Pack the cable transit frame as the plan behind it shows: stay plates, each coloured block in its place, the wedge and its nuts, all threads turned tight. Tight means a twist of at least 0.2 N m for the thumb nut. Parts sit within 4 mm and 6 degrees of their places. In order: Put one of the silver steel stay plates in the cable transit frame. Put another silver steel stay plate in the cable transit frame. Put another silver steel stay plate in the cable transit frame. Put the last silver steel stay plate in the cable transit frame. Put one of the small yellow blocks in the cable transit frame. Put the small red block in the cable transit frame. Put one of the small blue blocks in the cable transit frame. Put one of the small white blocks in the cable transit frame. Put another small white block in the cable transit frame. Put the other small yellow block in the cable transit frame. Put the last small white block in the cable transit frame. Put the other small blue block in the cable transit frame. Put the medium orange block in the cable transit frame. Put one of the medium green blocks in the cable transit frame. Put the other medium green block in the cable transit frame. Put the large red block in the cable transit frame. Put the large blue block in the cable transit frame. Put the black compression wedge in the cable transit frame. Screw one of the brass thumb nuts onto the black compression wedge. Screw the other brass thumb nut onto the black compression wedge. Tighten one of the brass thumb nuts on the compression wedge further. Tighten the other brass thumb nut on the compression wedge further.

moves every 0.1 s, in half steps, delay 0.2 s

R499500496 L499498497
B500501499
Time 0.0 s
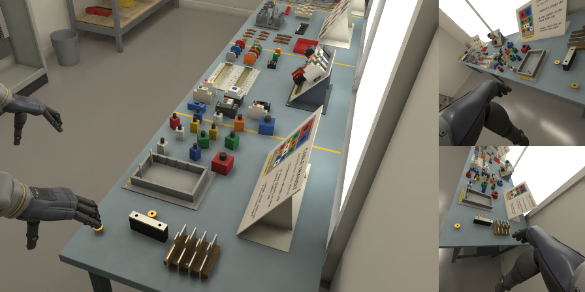C539 R429655374500600500581500559096t515488623i521606624m504606625r487607622l472604602e351651366 L380675473500600500419500441096t515512623i521394624m504394625r487393622l472396602e301675451

B501504497
R499498497 B503508495
B504513493
B506517490
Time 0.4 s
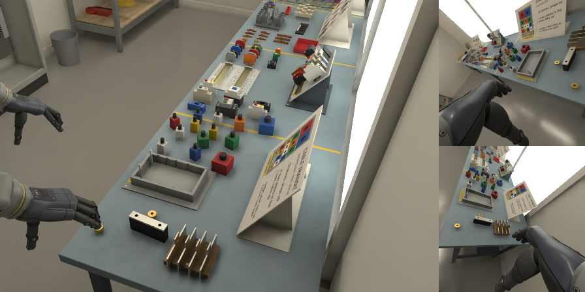C539 R429655374500600500581500558096t515488623i521606624m504606625r487607622l472604602e351651367 L380674474500600500419500442096t515512623i521394624m504394625r487393622l472396602e302675453

B507521487
B508524485
B509528483
L499498496 B511531480
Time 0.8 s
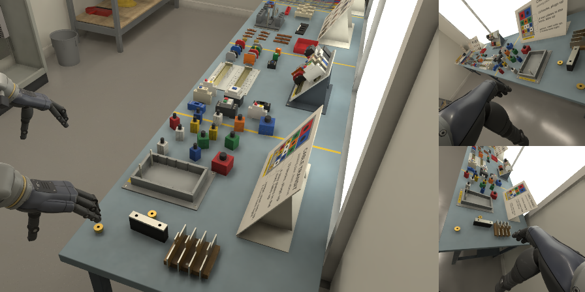C539 R428655380500600500584500555096t515488623i521606624m504606625r487607622l472604602e350651375 L383675482500600500416500445096t515512623i521394624m504394625r487393622l472396602e304675463

B512535478
B513538476
B515542474
B516544472
